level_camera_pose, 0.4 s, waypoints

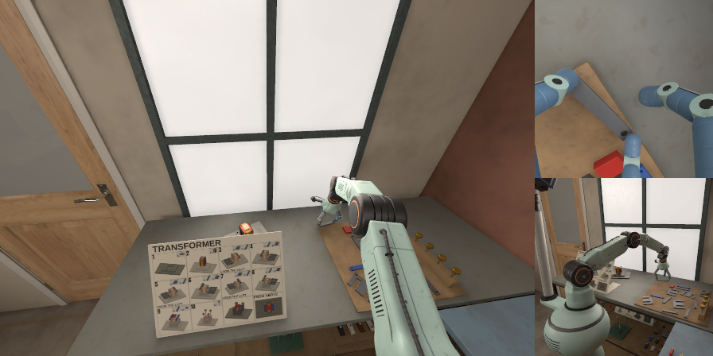R 308 684 686, -3 98 20, 77 -10 63, 69, tips 0 -55 147, 21 12 143, -37 33 146. Base. Camera 734, 0 53 84, 100 0 0
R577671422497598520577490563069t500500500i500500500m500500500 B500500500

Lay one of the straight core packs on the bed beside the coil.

R561664419501598519589491545054t500516499i499500500m513480496
